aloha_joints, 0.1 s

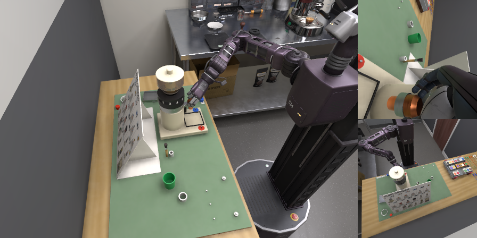R joints 82 70 -84 124 57 -50 -6, 503 -210 973, 48 -28 -83, 50 86 0, 39, tips 12 13 105, 20 65 106, 5 65 106, -9 34 54, -18 33 49. Torso joints 635. Base. Camera 684 538 1665, -11 -68 -73, -98 18 -2
[1.422, 1.220, -1.460, 2.168, 0.986, -0.881, -0.111, 0.49, 0.012, 0.013, 0.105, 0.020, 0.065, 0.106, 0.005, 0.065, 0.106, -0.009, 0.034, 0.054, -0.018, 0.033, 0.049, 0.635, 0.000, 0.000, 0.000]

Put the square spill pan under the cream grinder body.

[1.434, 1.225, -1.453, 2.170, 1.007, -0.890, -0.122, 0.49, 0.013, 0.013, 0.105, 0.020, 0.065, 0.106, 0.005, 0.066, 0.105, -0.009, 0.034, 0.055, -0.018, 0.033, 0.050, 0.635, 0.000, 0.000, 0.000]
